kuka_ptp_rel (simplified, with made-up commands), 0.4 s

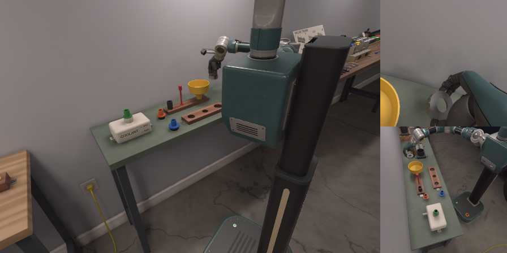R joints 39 83 -37 97 54 -70 56, 517 -517 945, 0 0 -100, 77 -64 0, 50, tips 15 13 124, 24 78 125, 6 78 125, -10 42 56, -22 41 51. Torso joints 659. Base. Camera -144 574 1389, 53 -66 -54, -80 -59 -6

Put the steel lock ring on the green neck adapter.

PTP_REL {A1 5.72, A2 -4.22, A3 2.81, A4 6.86, A5 3.96, A6 -5.85, A7 -10.71}
GRIP(35.4)
